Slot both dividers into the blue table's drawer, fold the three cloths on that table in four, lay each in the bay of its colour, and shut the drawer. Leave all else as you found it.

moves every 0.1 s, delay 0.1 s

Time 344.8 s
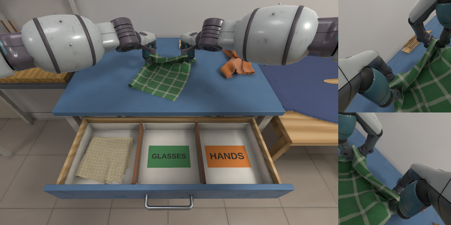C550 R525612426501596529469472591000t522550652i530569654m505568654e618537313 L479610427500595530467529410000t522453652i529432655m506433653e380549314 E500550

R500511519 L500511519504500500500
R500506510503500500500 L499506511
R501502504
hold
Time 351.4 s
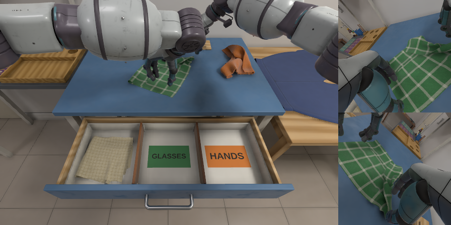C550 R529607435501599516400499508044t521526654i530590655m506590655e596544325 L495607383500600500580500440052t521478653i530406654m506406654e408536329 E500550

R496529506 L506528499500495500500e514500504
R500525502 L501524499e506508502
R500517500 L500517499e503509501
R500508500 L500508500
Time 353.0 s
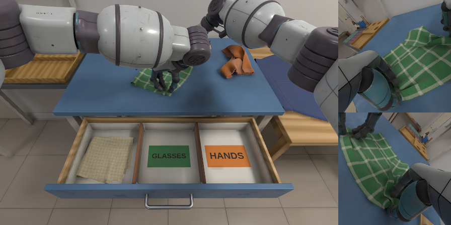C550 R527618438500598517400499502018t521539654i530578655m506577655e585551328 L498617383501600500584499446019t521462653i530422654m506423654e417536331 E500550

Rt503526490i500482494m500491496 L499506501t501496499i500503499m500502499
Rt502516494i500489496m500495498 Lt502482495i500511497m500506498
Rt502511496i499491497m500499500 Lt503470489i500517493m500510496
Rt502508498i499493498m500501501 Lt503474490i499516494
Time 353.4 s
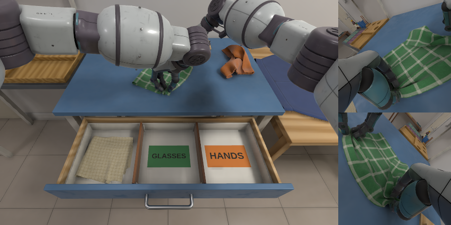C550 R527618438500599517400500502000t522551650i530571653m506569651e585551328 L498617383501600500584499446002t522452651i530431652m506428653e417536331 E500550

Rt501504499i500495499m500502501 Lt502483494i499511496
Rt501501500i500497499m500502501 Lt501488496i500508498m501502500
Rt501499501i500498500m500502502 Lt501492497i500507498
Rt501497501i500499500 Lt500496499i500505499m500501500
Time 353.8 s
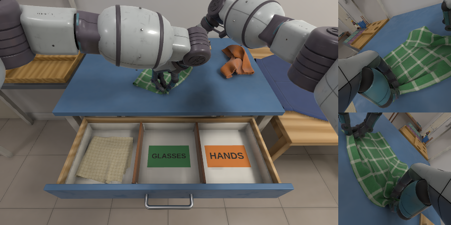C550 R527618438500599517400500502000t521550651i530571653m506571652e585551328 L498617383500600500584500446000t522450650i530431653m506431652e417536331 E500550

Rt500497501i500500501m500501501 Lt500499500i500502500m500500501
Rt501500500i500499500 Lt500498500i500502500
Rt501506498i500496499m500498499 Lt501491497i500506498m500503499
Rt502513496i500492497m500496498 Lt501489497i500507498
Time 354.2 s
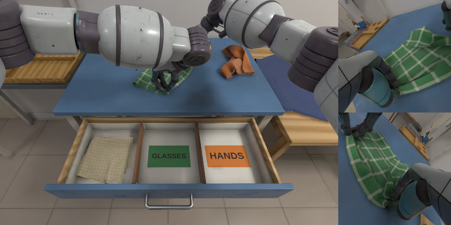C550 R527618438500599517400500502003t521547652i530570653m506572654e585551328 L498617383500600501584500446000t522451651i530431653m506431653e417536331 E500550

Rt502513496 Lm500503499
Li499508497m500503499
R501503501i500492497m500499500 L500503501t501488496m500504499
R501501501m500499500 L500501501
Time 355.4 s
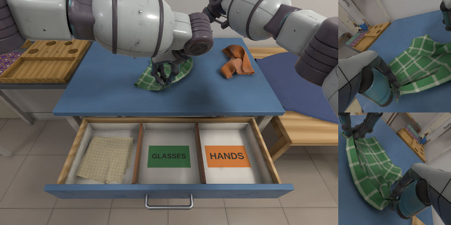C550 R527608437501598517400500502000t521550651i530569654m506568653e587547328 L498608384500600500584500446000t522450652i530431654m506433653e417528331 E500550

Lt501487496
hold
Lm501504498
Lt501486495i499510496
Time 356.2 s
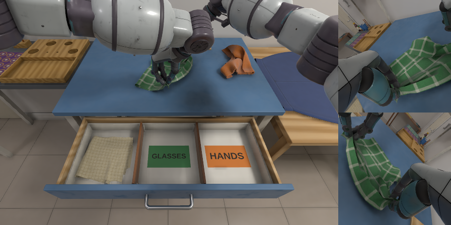C550 R527608437501599517400500502000t521550651i530569654m506567652e588546328 L498607383500600500584500446000t522450652i530432654m506434653e417526330 E500550

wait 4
R502497499500504500500 L497497504500503500500
R503493499499508501500 L495493509500506500500
R505488498499513501500e521489494 L492488515500510500500
R505486497499517502500e526486492 L490485518500512500500
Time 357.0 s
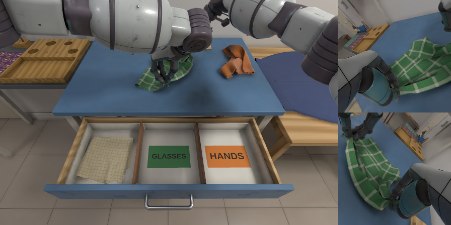C550 R527606437501599516400500509000t521550651i530569654m506567652e592544326 L497606386500600500581500441000t522450652i530432654m506434653e415524330 E500550

R506484496499519502500 L488483520500514500500
R506484496499519502500 L489483520500514500500
R506484496499519502500 L489484520500514499500
R506484497498519502500 L489483521501514499500
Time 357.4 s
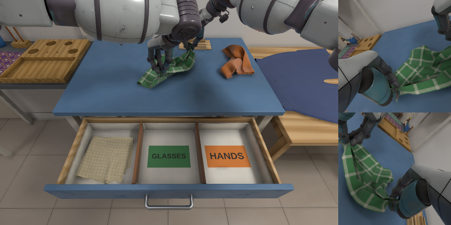C550 R530600435503599514406498535000t521551651i530569654m506567652e603537322 L493599394499600499568500427000t522450652i530432654m506434653e408520327 E500550

R507484497498519502500e517478491 L488483521501514499500e484489492
R506484497499519502500e515476492 L489483520501514500500e484489492
R507483497499519502500e513476491 L488483521500513500500e485493491
R507483497499519502500e511477492 L489483521500513499500e486495493
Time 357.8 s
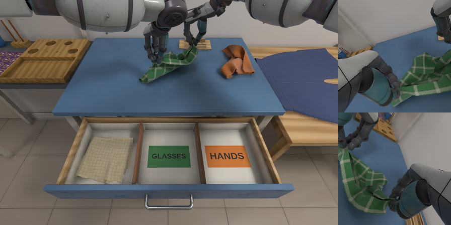C550 R532594434504599511418497556000t520551651i530569654m506567652e608530319 L489593401500600499554500416000t522450652i530432654m506434653e404517325 E500550

R507484498499519502500e509476493 L488484521501514499500e486494493
R506485497498519502500e506477493 L488484520501514499500
R506483497498519502500e504476494 L488484520501514499500
R506482497499519501500e503474493 L489482521501513499500
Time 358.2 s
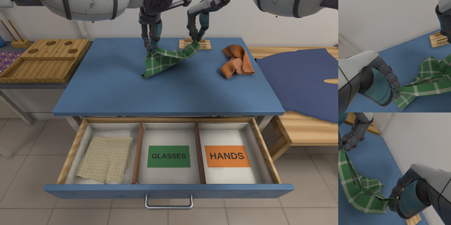C550 R535588433503600507436497577000t520551651i530569654m506567652e611521316 L484587410499600499537500407000t522450652i530432654m506434653e398514322 E500550

R506483498499519501500t503512496e500476495 L489483522500513500500
R506481499498519501500e497476496 L489481523500514500500
R506479501498519502500e495477497 L487479525500514499500
R505479503498519502500 L486478526500514499500
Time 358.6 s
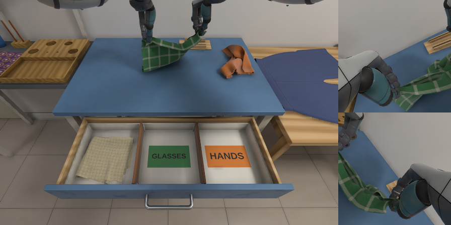C550 R537580432502600504459497591000t520551651i530569654m506567652e612511314 L480579419499600499518499402000t522450652i530432654m506434653e395513320 E500550

R503474507499518501500 L486474530501513499500
R501469512499517501500 L487470534501512499500
R499466518499514501500e476482507 L487467537501510499500
R497465525499511500500 L488465539501508500500
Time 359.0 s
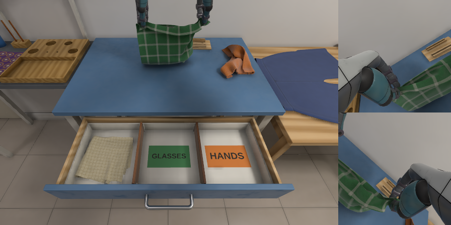C550 R539570434500600501483499599000t520551651i530569654m506567652e608504314 L475568431500600499500499400000t522450652i530432654m506434653e395513321 E500550

R493466530499506500500 L489466538e526493510
R492473531500503499500 L490473535500502500500e529494510
R493488522 L492489524
R494506508 L495507508
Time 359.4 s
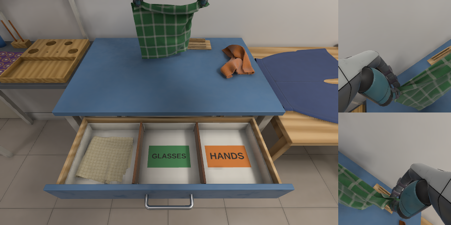C550 R537556445499600500494500600000t520551651i530569654m506567652e594500319 L470555447500600499492499400000t522450652i530432654m506434653e405511324 E500550

R498524488 L497524487
R500532471e528499489 L499531470
R501534458500500500500e535496484 L499534458
R501530454e534496483 L500531453
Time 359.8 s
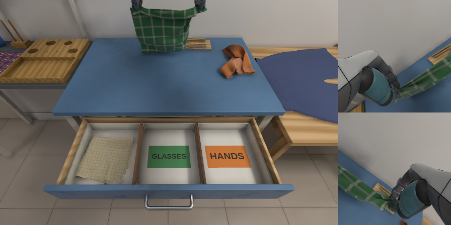C550 R535564442501600500495500600000t520551651i530569654m506567652e597501318 L468562443500600499492499400000t522450652i530432654m506434653e400514323 E500550

R501531454498500501500e531499484 L499531453498500500500e466504483
R501533455497500501500e526500486 L500533454496500500500e470506485
R501534456496500500500 L500533456496500500500e475506486
R501535456495500500500 L500535456495500500500e477510487
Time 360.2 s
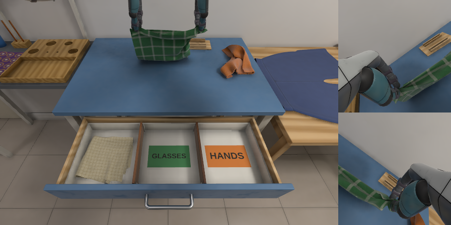C550 R535576424500600499495501600000t520551651i530569654m506567652e609500312 L468575425500600499492499400000t522450652i530432654m506434653e386516316 E500550

R500535456495500500500 L499535455495500500500e478511487
R501535457495500500500 L499535455495500500500e479511487
R501534457496500500500 L500534456495500500500e482511489
R501535457496500500500 L501534456495500500500e484509490
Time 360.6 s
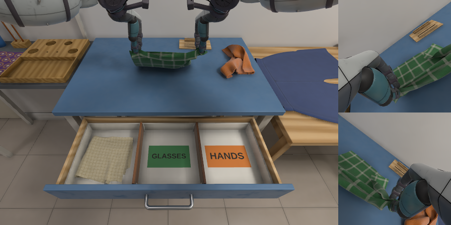C550 R535590406500600494495506600000t520551651i530569654m506567652e617502308 L468589407500600494492494401000t522450652i530432654m506434653e376520311 E500550

R501537458496500500500 L500535458
R500537462 L499536461
R500537472502500500500 L499538471501500500500
R500537483506499500500e507518501 L500537483505500499500e492518496
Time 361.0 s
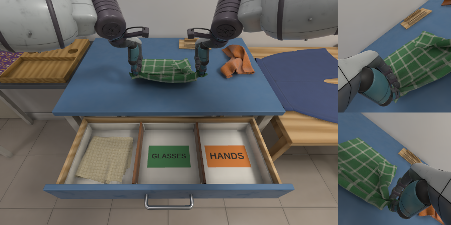C550 R535605388500599490495510599000t520551651i530569654m506567652e623507305 L468603389499600490492490401000t522450652i530432654m506434653e369526306 E500550

R500532495507499500500 L500532495507500500500e495515497
R500524502506500500500 L500524501507500500500e498513499
R500513503504500500500 L500513503
Ri500490497
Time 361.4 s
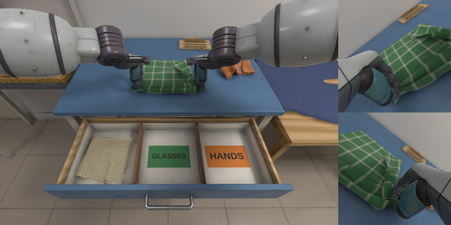C550 R534618385500600498494502600000t520551651i530569654m506567652e625514305 L468616386500600499492499400000t522450652i530432654m506434653e367532305 E500550

hold
Rt503512496
Ri499490496m500498500
R500503500 L500502500t501487495m500503499
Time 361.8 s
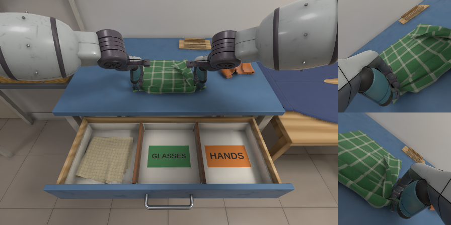C550 R534618385500600500494500600000t520551652i530569654m506567653e626514306 L468617386500600500492500400000t522450652i530432654m506434653e367533305 E500550

R500504499t502502499i499499499m500505501 L500503499t500497498i500501499m499495501
R501504498t501483502i500515501m500517502 L500503498t500516501i500485501m499481502
R501503497t501470502i500525501m500522501 L499503497t499528502i500479501m500475501
R501503497t501470501i500525500 L499502497t499528502i500475501
R500503497t501474500i500521499m500514500 L499502497t500521500i499477500m500481500
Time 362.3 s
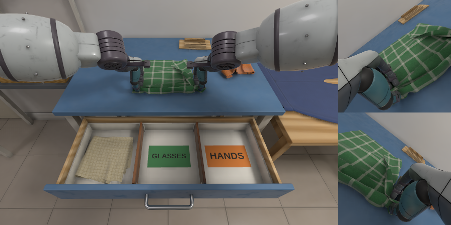C550 R535618385500600500494500600023t521538653i530581655m506582654e626515305 L468617385500600500492500400024t522463653i530420654m506418654e367533305 E500550

R500504497t501482499i500513499 L500502498t500514499i499483499m500486500
R500503497t501487499i500503500 L500502498t500504500i500489499m500489500
R500503496i500496501 L500502497t500499500i500495499
R500502496t500499501i500499501 L500502497t500496500i500499499
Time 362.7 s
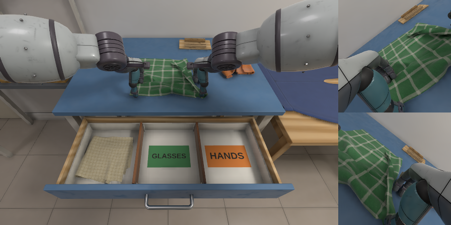C550 R535618383500600500494500600065t522514652i530602654m505596654e626515305 L468617384500600500492500400066t521485653i529397654m506400654e366533304 E500550

R500502496t500512501i500497500m500497499 L500501497t500497500i500504500m500499500
R500502497t500520500i500493499m500495499 L500501497i500507501m500502501
R501503497t501521498i500491499m500494499 L500502497i500507501m500503501
R501503498t501517498i500491499m500494499 L500502497i500505501m500504501
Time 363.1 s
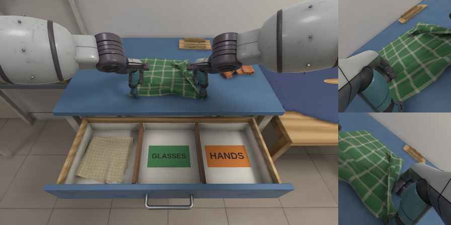C550 R534618381500600499494501600054t521520653i530596654m506594654e627515304 L467617383500600500492500400062t521481653i529399654m506397654e366533304 E500550

R501503498t501507500i500495500m500495500 L500502497i500504501m500504501
R500502498t500501501i500498500m500496500 L500502497m500504501
R500502497t500498501 L500502497i501502500m500504500
R500502497t499496501m500497500 L500502496m500503500
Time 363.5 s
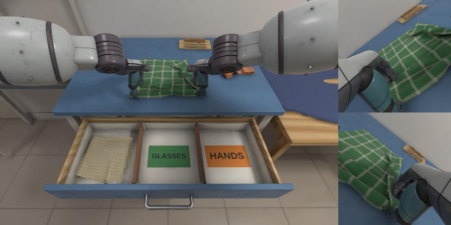C550 R535618380500600500494500600031t522536651i530588654m506587653e628515304 L467617381500600500492500400057t521481653i529404655m506402655e365534303 E500550

R500502496m500498501 L500502496
R500502496t500495502i500501501 L500502496
R500503497e500499500 L500502497
Rt500496501m500499500e498498501 Li500499500
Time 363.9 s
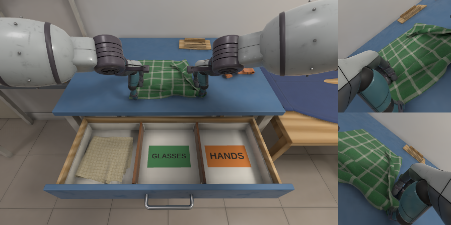C550 R534618379500600500494500600031t522535652i530588654m506584654e628515303 L468617380500600500492500400055t521480653i530405655m506405654e364534303 E500550

R500503499i500499500m500498500
L500502500m499500501
R501503500 Li499499500m499499501
hold
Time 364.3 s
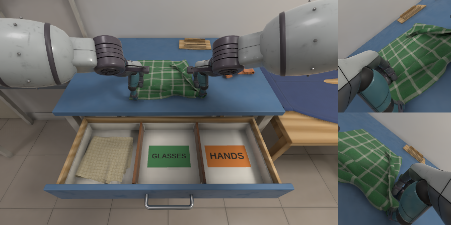C550 R534618378500600500494500600031t521534652i530588655m506582654e628514304 L468617379500600500492500400055t521480653i530405655m506405655e364534303 E500550

R501501500 L500500500t500501500i500498500m500498500
R501489500t500494501i500502500m500504500 L499488501t500503500i500497500m500495500e498491498
R502475502t500488501i500507500m500512500 L498475503i500497500m500495500e498484497
R508463508501498500500t500486500i500510500m500516500 L492463509500502500500e496481494
R515461515500496500500t500489500i500508500 L485463515500504500500m501500500e491483490
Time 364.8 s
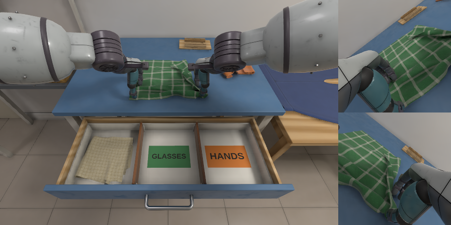C550 R535614378500600500494500600041t522528653i530591655m506587654e629512302 L467613379500600500492500400061t521482653i530402655m505400655e364531301 E500550

R525466525499494500500e518501483 L475467526500506500500e490486486
R532471533499493500500e518507485 L469474533500508500500e489490489
R532477534500493500500e513501488 L468479535500508500500e490493491
R526482528500494500500 L474486528500506500500e494496494
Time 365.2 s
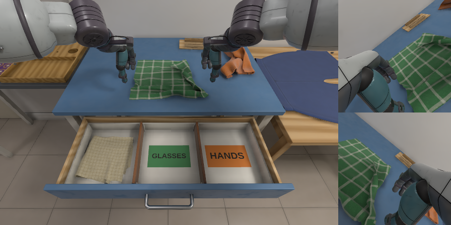C550 R544599388500600500486500599061t522517653i530599655m506599654e635510296 L458599389500600500484500401062t521483653i530401655m506400655e360525298 E500550

R515490515500496500500 L484492515500503499500
R506495506 L493496505
hold
R500500500
